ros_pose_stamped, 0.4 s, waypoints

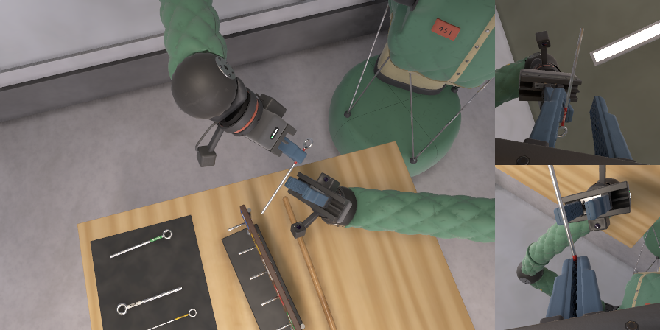R 742 -294 344, -5 68 -73, -38 -69 -61, 2. L 775 -269 279, 24 -42 87, 32 88 34, 29. Camera 1020 -266 1020, -32 -13 -94, -35 94 -1
right_pose: {position: {x: 0.7422, y: -0.2936, z: 0.3444}, orientation: {x: -0.915, y: 0.172, z: 0.096, w: 0.352}}
right_gripper: {position: 0.0025}
left_pose: {position: {x: 0.7752, y: -0.2689, z: 0.2795}, orientation: {x: 0.197, y: 0.154, z: -0.137, w: 0.958}}
left_gripper: {position: 0.0285}

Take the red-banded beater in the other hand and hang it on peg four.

right_pose: {position: {x: 0.7368, y: -0.2849, z: 0.3444}, orientation: {x: -0.914, y: 0.170, z: 0.097, w: 0.355}}
right_gripper: {position: 0.0000}
left_pose: {position: {x: 0.7754, y: -0.2690, z: 0.2806}, orientation: {x: 0.196, y: 0.155, z: -0.139, w: 0.958}}
